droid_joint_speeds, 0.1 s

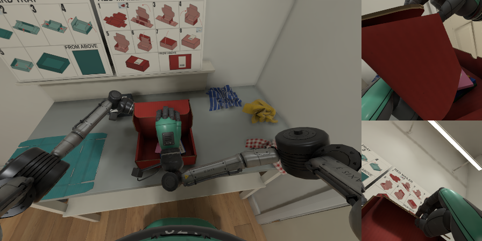R joints 62 18 -111 104 -61 -98 106, 450 66 1011, 97 13 -22, 22 3 98, 0, tips 15 38 124, 21 52 125, 2 53 126, -12 51 121, -27 52 109. L joints 45 26 -38 58 101 -81 -74, 500 105 857, -22 -36 -91, -12 93 -34, 47, tips 15 -4 124, 15 -89 126, 6 -44 74, -10 -40 66, -21 -39 60. Torso joints 310. Base. Head 0 45. Camera 106 0 1364, 66 0 -75, 0 -100 0

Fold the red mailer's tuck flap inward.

[0.00, 0.01, 0.00, 0.03, 0.02, 0.00, -0.02, 1.00, -0.006, -0.033, 0.022, 0.000, 0.015, 0.010, -0.005, 0.013, 0.009, 0.000, 0.000, 0.000, 0.000, 0.000, 0.000, 0.00, 0.00, 0.00, 0.00, 0.00, 0.00, 0.00, 0.50, 0.000, 0.000, 0.000, 0.000, 0.000, 0.000, 0.000, 0.000, 0.000, 0.000, 0.000, 0.000, 0.000, 0.000, 0.000, 0.000, 0.000, 0.000, 0.00, 0.00, 0.00]
